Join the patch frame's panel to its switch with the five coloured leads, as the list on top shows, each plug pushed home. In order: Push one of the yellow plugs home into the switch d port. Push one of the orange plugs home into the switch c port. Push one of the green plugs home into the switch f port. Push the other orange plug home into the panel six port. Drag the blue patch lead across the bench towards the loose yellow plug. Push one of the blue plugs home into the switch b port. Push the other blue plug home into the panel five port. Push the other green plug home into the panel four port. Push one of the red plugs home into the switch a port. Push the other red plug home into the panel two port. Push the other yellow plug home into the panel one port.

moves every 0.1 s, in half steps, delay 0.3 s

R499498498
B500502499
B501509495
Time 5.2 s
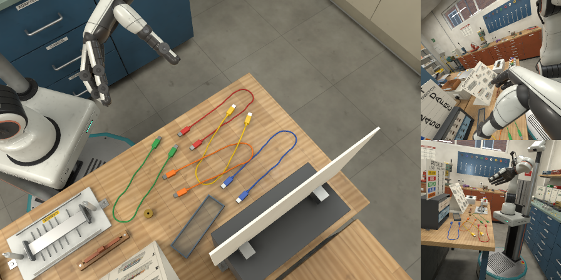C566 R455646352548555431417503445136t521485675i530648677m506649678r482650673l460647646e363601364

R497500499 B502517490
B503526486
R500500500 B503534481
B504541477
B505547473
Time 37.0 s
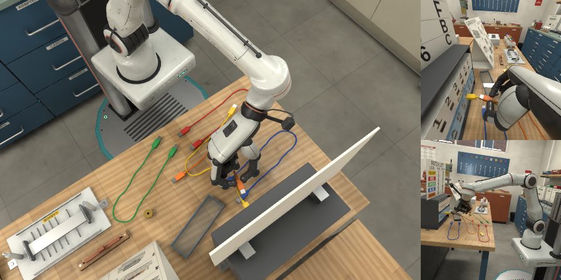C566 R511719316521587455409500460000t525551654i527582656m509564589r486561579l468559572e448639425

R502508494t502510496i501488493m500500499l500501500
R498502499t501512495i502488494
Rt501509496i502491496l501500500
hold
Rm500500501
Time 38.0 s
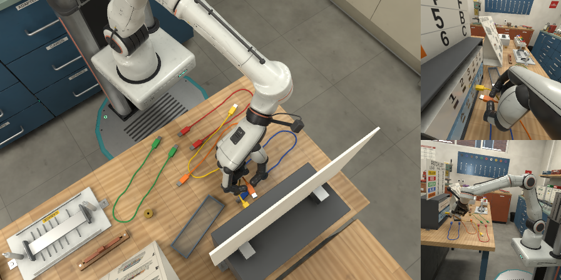C566 R515723314522587455410500456001t524551654i526582657m509564589r486561579l469560572e450640423

R505496488499498502500
R505498491499498502500
R505498491
R505498491
R504498493
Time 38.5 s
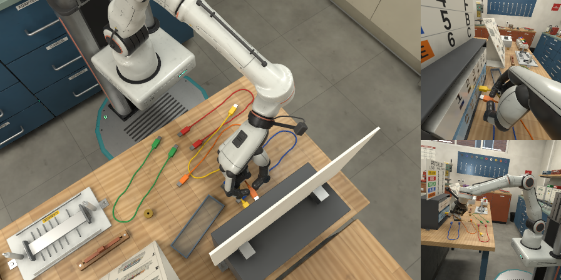C566 R516723312522587455412498453001t524551654i526582657m509564589r486561579l469560572e452641421

R504500493500504500500t502510496
R504498493500508500500t501509497
R505498494500508500500t502511496i502489495r500500501
R506498492500508500500t503513494i502487493
R506500492500508500500t503515494i502485492
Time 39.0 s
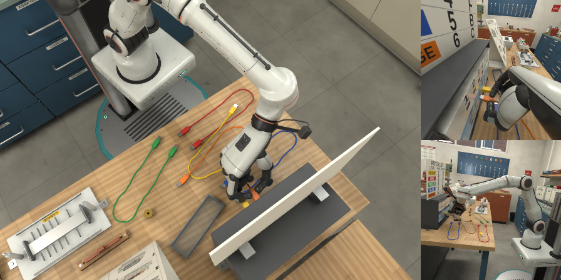C566 R518723309521587455411498455001t524551654i526582657m509564589r486561579l469560572e454643419

Rt504516493i503483491
Rt504518491i504481489
Rt504519491i504480489
hold
hold
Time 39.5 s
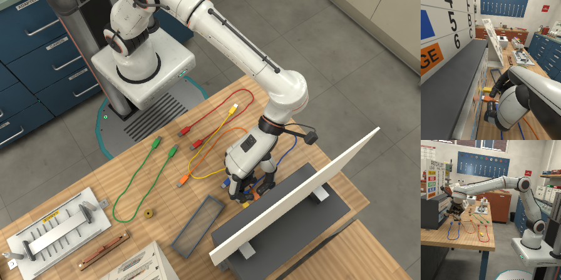C566 R518723309518587453408498461000t523552654i527582657m509564589r486561579l469560572e457645418

Rt504516492i503484490m500499502r500499501l501499502
Rt503506497i501493495m500499508r500496504l502497504
Rt502498500i500502499m499498514r500495509l501497510
Rt502495501i499504500m499499512r500498508l501498510
Rt502495502i499505501m500500507r500500505l500499507
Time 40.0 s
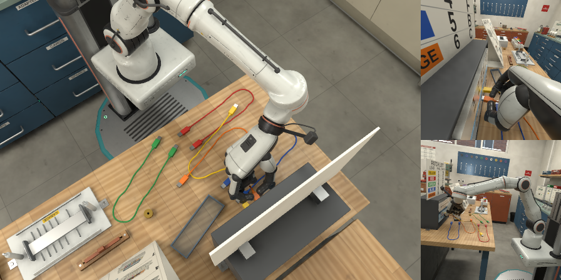C566 R519723308518587453408498461000t522552654i525582657m509563590r486560580l469559573e457645417

Rm500500503r500500503
Rt500499500i499504501m500500502r500500503
Rr500500503
R494500500499498502500
R493500505496496507500
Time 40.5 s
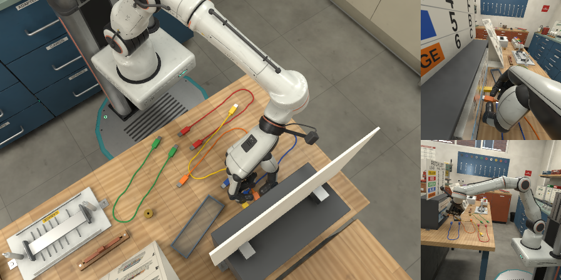C566 R519723308518587453408498461006t525546655i525586656m509561604r486556591l470555584e457645417

R490502512494494513500i500502502r500501501
R487502518492494519500i500501501
R489502517490494518500i500499500
R495504509494496513500i500498499
R499504504496498507500
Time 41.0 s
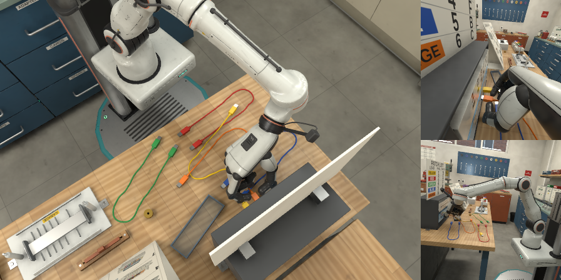C566 R517723310512586451410489458008t525546655i525589657m509562605r486557594l470555584e457645419

R499502502497500503500
hold
hold
hold
hold
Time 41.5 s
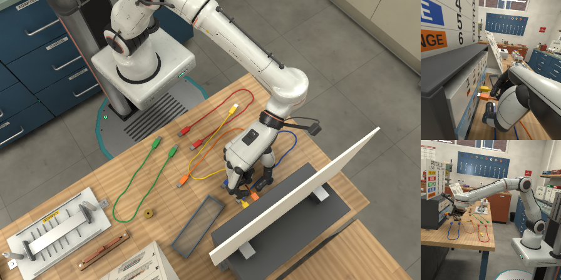C566 R516724311506584447412479457007t524546655i525587657m509561605r486557594l470555584e459645420

hold
R496498502
hold
R497498500
hold
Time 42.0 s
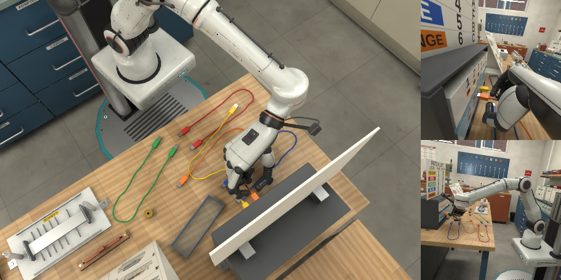C566 R516724311506584447412479457007t524546655i525587657m509561605r486557594l470555584e458645420

hold
R493500496t500503500i500496500
R490502494t500504500i501495500
R491500495t500504500i501495500
R496498499t500503500i501495500
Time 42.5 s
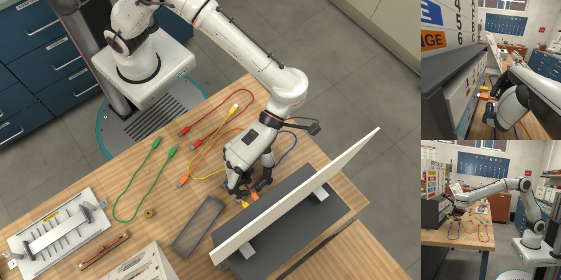C566 R515724311506584447412479457004t525548655i525585657m509561605r486557594l470555584e458645420

Rt500498500i500495500
Ri500495500
R500496497i500495500
R501494496i501495500
R504496493t500504499i500497498
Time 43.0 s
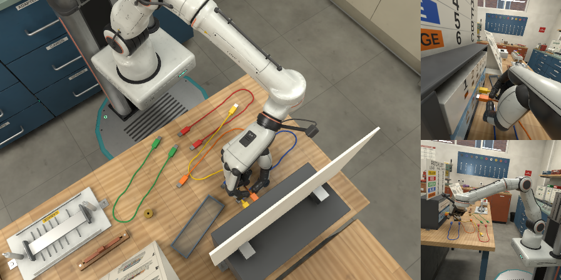C566 R515724310506584447412479457000t524549655i526579657m509561605r486557594l470555584e458645420

R508496491t501511496i502492495m500500497r500500497l501501498
R511496491t502518493i503485491m500500495r500500496l501501496
R512496489t503521490i504480487r500500496
R512498489i504479487m500500495r500500496l501501496
R512502489t504520490m500500496r500500496l501501497
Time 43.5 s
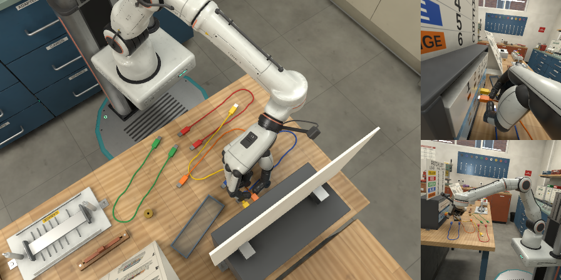C566 R515724309506585447412480457000t523550655i527579658m509561601r486557590l470556581e459646419

R506502492m500500496r500500496l500501497
R504500493m500500496r499501496l500501497
R500500497m500500496r499501496l500501497
R494500500m500500496r500501496l500501497
R493502502t504521489m500501496r500501497l500501497
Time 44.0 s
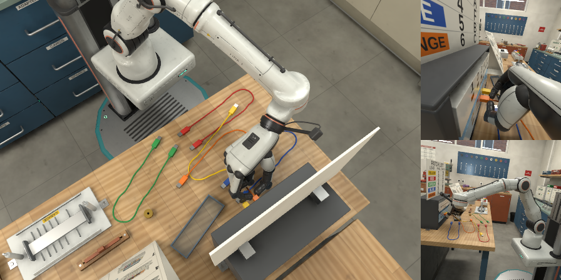C566 R516723308506584447412480457000t523550655i526578658m509562594r486558584l470558576e460646418

hold
Ri505479487m500502498r499502498
hold
Rt503521489
Rt502516492i503485491m500500503r500499502l501499502
Rt501507497i501497496m500499506r500498509l501498505
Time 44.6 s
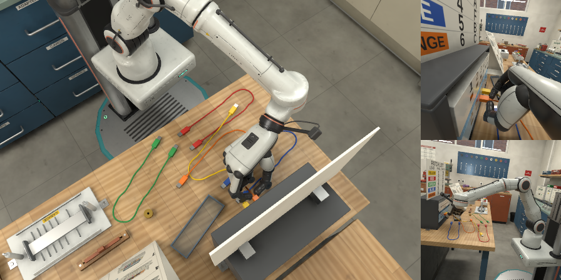C566 R516724309507584447412479457000t524550655i526578658m509564589r486560580l469559572e459646419

Rt500500499i499505498m500496511r500498508l502496508
Ri499506499m500499512l501498509
Rt500499500i499506501r500500503l500499506
R497498500i500503501m499501505r500500503
Rr500500503l500500502
Rr500500503
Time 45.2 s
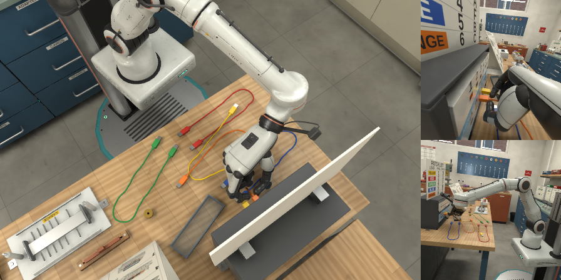C566 R516724309506584447412479457002t524550654i525584656m509562603r486557589l470556583e459646419

Rr500500503
Ri499500500
hold
R497494503
R494486508
R487474515500498500500i500499500
R480464520500496503500t500498500i500502500
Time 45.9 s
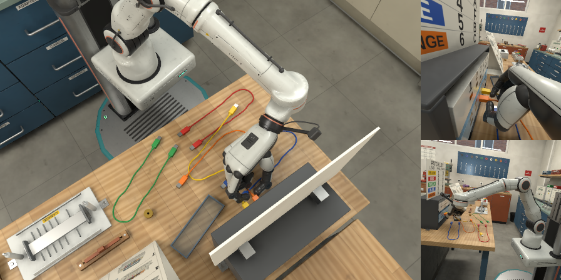C566 R516723309506584447412479457003t524549655i525585657m509561605r486557594l469556585e459646419

R476466522499488504500
R474478518498478506500t500497500
R470486514498470509500t500497500i499502500
R467492514498466509500
R466496515498464506500t500497500i499504500
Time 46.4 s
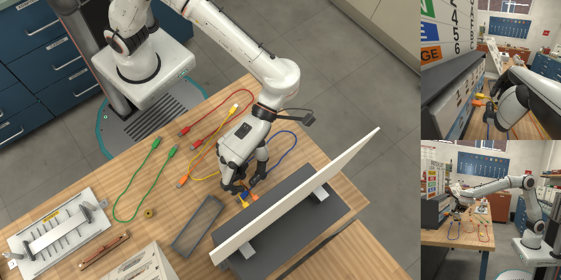C566 R511716313509584447418476448006t524547655i525586657m509562606r486557594l469556585e450639425

R463496516498462506500
R461496514499464504500t500498500i500502500
R460496516499464502500
R456498518499462502500
R453498518499462502500
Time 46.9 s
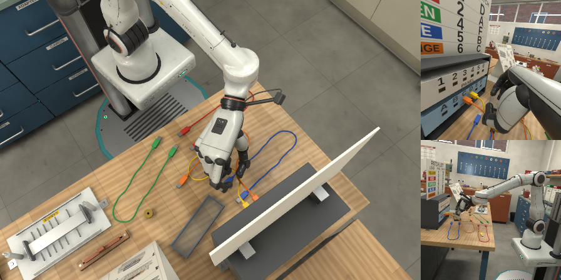C566 R503716317522584451442470424012t524543655i525591657m509562606r486557594l469556585e431632437

R453500518500464500500
R452502517500466500500
R452502517500466500500
R454502516501470498500
R461502514503476500500
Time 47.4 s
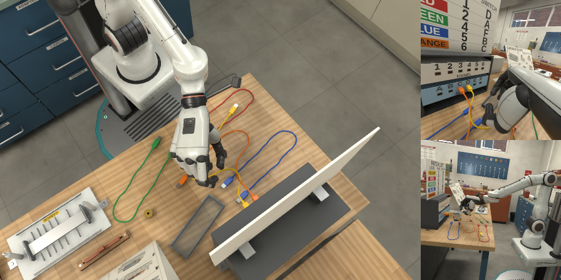C566 R492716322537584461473469409012t524543655i525591657m508562606r486557594l469556585e415631452

R474502509502484501500
R480498504500486500500
R479504506503486500500
R468510510506482502500
R459510515509476505500
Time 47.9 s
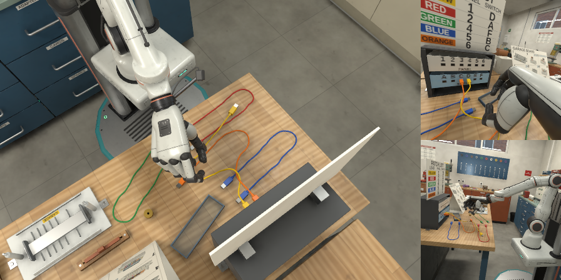C566 R483716326545585472495471405012t524543655i525591657m508562606r486557594l469556585e412632461

R456508515510472503500
R457512513510470503500
R457514510512468505500
R457512510516466506500
R460512510517466504500
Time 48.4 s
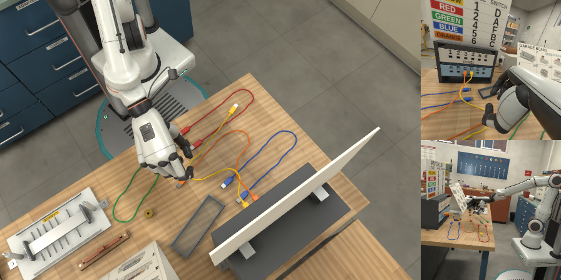C566 R473719331548587488517477404012t524543655i525591657m508562606r486557594l469556585e416632462

R462514510517466504500
R467514508516464506500
R469514508516464506500
R471514507517464504500
R472514505516464506500
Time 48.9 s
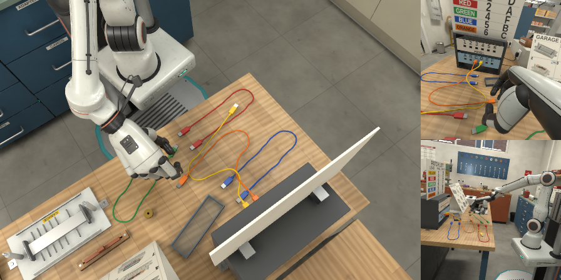C566 R463723336543589515548491413012t524543655i525591657m508562606r486557594l469556585e418630448

R478514505515466505500
R483512504512470505500
R487518502509478505500
R493526502506486502500
R497526503
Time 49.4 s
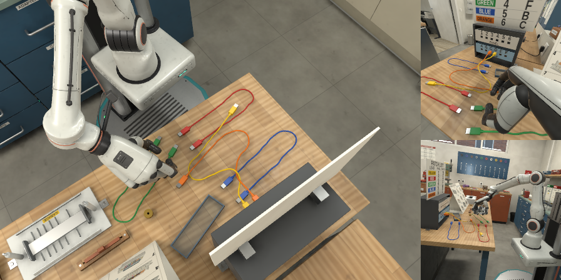C566 R455727339529587540575506434012t524543655i525591657m508562606r486557594l469556585e417632429

R500518500
R500508500500500500500
hold
hold
hold
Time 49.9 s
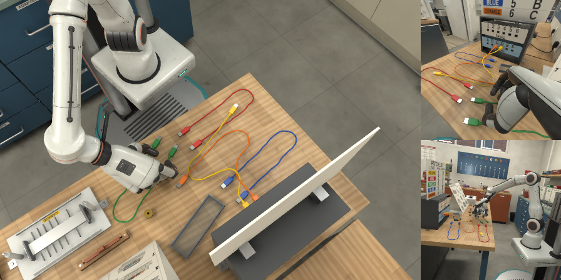C566 R454732339527586543578507437012t524543655i525591657m508562606r486557594l469556585e416634423

hold
R503500503
hold
R502498501
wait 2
R503500505
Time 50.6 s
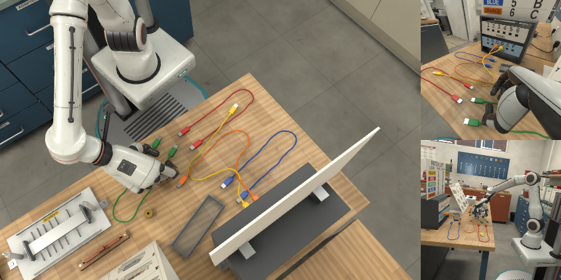C566 R454732339527586543577507437012t524543655i525591657m508562606r486557594l469556585e416634423

R509500511
R517500523
R522502529
R519512524
R511522515
R505530507
